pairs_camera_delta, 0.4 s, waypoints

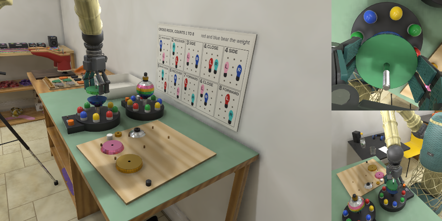R -310 -97 1005, -6 92 40, 81 28 -52, 88. Camera 1305, 5 -92 -39

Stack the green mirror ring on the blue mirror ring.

position x=-2 y=+30 z=+13 rotation rx=+0.1 ry=+0.0 rz=-0.1 grip=-9
